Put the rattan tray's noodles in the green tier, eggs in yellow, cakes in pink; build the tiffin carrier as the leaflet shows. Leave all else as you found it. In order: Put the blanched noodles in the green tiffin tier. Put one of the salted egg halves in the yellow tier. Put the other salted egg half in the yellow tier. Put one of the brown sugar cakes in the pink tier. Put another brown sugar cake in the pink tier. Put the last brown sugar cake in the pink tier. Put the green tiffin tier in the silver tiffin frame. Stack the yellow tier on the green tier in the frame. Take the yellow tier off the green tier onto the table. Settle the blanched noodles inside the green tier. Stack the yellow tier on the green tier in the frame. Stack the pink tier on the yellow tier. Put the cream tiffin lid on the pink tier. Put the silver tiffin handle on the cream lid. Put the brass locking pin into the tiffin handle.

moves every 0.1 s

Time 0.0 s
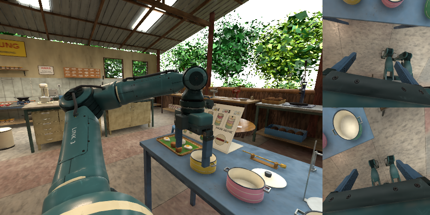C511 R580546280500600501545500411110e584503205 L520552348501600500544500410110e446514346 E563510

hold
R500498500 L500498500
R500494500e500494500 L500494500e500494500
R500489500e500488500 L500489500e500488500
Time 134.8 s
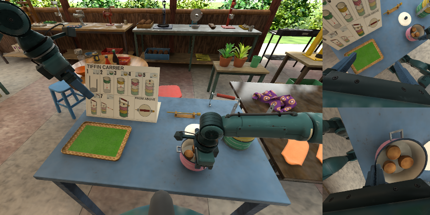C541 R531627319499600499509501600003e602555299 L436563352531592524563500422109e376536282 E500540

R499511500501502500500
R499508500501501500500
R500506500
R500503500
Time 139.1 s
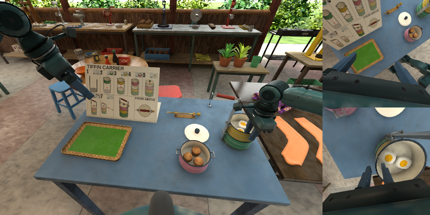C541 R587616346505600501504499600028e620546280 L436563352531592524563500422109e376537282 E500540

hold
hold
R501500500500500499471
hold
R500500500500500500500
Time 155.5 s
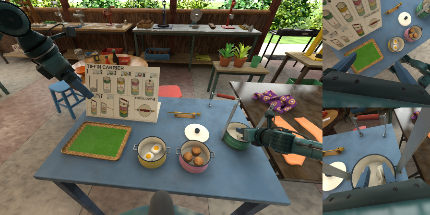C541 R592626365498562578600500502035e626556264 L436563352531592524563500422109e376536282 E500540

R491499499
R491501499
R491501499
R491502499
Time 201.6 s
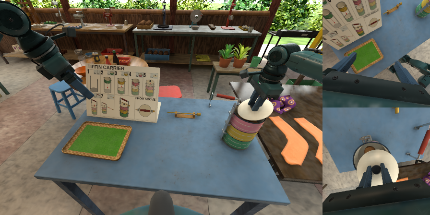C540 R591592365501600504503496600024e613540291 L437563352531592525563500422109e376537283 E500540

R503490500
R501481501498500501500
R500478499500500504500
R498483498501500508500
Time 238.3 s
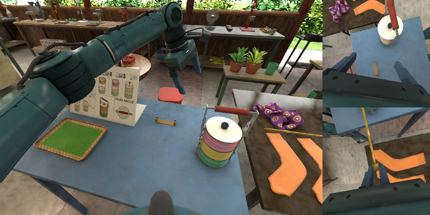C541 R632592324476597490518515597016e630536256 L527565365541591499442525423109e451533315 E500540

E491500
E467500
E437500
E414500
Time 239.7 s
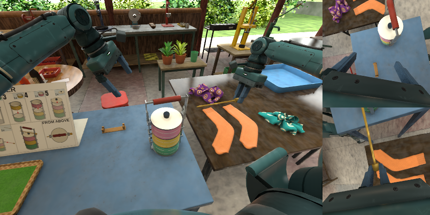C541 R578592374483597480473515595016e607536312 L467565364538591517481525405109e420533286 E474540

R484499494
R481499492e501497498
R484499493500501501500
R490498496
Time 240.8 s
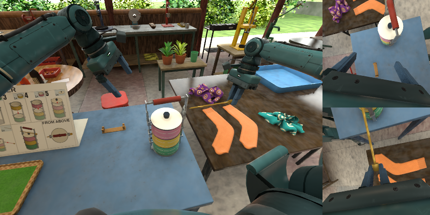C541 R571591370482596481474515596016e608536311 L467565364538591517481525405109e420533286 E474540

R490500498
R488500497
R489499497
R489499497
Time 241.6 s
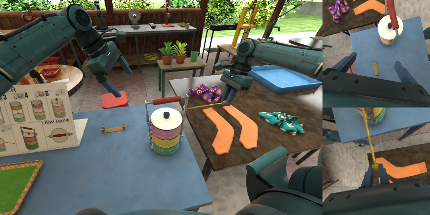C541 R564591369483596480473515595016e606536312 L467565364538591517481525405109e420533286 E474540

hold
hold
hold
hold
R489499497
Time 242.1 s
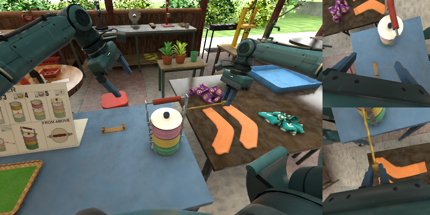C541 R563592368483596480474515595016e606536312 L467565364538591517481525405109e420533286 E474540

R477498494
R470499492
R469500491
R468500491
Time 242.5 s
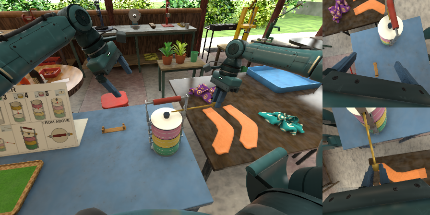C541 R551591365483597480474515595016e604535314 L467565364538591517481525405109e420533286 E474540

R467499492e490491509
R467499492
R469499492
R473500492
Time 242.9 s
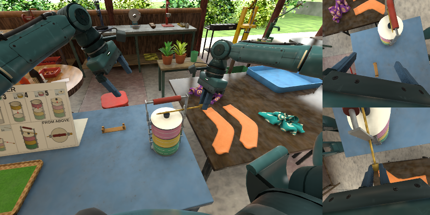C541 R537591361483597480474515595016e600531319 L467565364538591517481525405109e420533286 E474540

R477500494
R481500495
R484499496
R485499496
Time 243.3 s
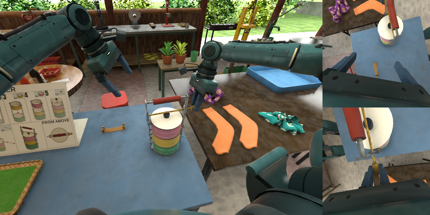C541 R529591359483597480474515595016e596530322 L467565364538591517481525405109e420533286 E474540

R486500496
R488500497
R491500498
R495500499
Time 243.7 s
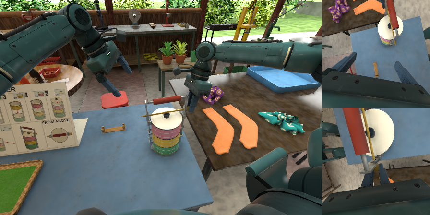C541 R524591358483597480474515595016e593529324 L467565364538591517481525405109e420533286 E474540

hold
hold
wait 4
R500499500500500500518 L492499491e484498495
R502499500 L482497481
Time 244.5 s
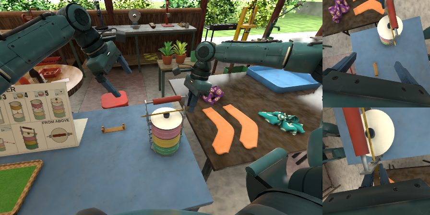C541 R524591358483596480474515595019e593529324 L465565363538591517481525405109e417533285 E474540

R509497502 L473495472
R518495505500500500540 L470495467
R529489508500500500540 L475496471
R535482509500500500540e515500487 L482497479499501500500
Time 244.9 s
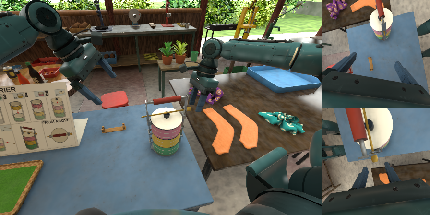C541 R532588360483597480474515595052e597530321 L454563351538591517482526405109e400534277 E474540

R537476510500500500540e514499487 L491499488
R537474510500500500540e512499488 L497500496
R535474509500500500540
R532475508
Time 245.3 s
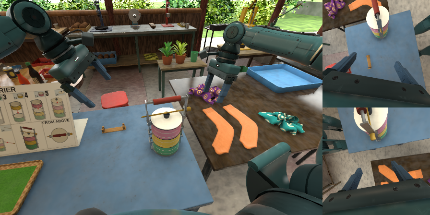C541 R547577364482596480474515595088e603530315 L451563348538591516481525405109e397535275 E474540

R525480506500500499500
R517487505
R509494503
hold
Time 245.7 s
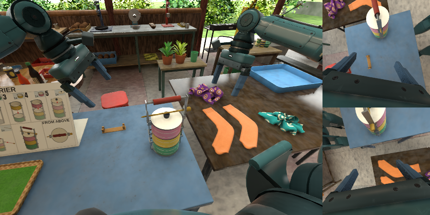C541 R555571366483597480474515595110e604530314 L451563348538591516481525405109e397535275 E474540

hold
hold
hold
hold
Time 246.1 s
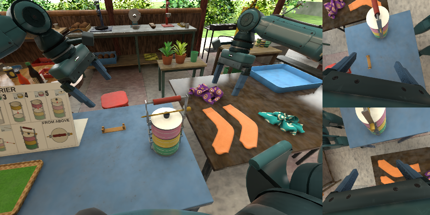C541 R556571366483597480474515595110e604530314 L451563348538591516481525405109e397535275 E474540

hold
hold
hold
hold
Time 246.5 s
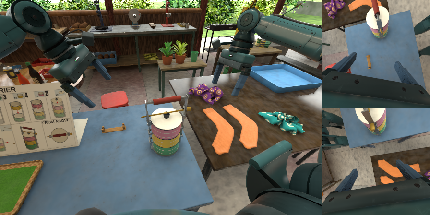C541 R555571366483597480474515595110e604530314 L451563348538591516481525405109e397535275 E474540

done
